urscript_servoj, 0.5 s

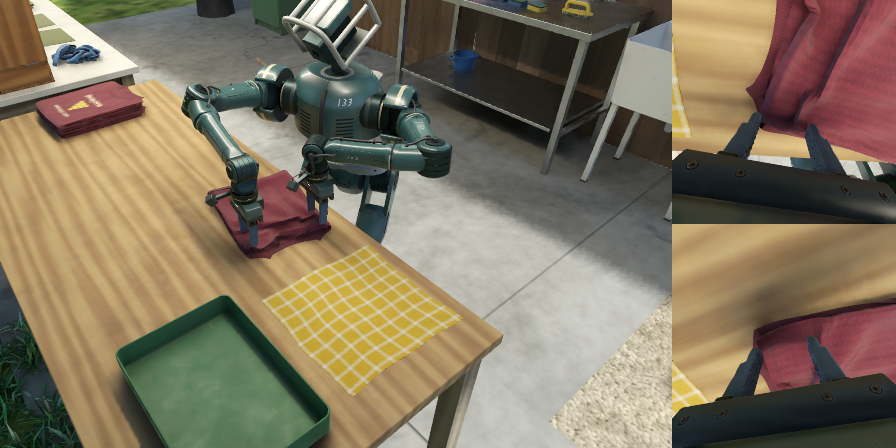R joints 107 14 -111 75 -70 80 -87, 528 -58 50, 0 -3 -100, -61 -80 2, 58. L joints 99 31 -94 116 97 -87 47, 372 76 51, 0 -1 -100, -61 -79 1, 58. Torso joints 254. Base. Camera 1420 547 926, -73 -29 -62, -37 93 0
servoj([1.8651, 0.2441, -1.9446, 1.3044, -1.2270, 1.3880, -1.5191]) # right
rq_move(119) # right
servoj([1.7263, 0.5466, -1.6400, 2.0212, 1.7006, -1.5183, 0.8136]) # left
rq_move(120) # left
set_torso([0.254])
set_base([0.000, 0.000, 0.0000])

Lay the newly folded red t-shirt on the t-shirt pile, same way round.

servoj([1.8606, 0.2553, -1.9452, 1.3160, -1.2322, 1.3716, -1.5093]) # right
servoj([1.7238, 0.5444, -1.6490, 2.0316, 1.6823, -1.5182, 0.8183]) # left
rq_move(113) # left
set_base([0.000, 0.000, 0.0002])
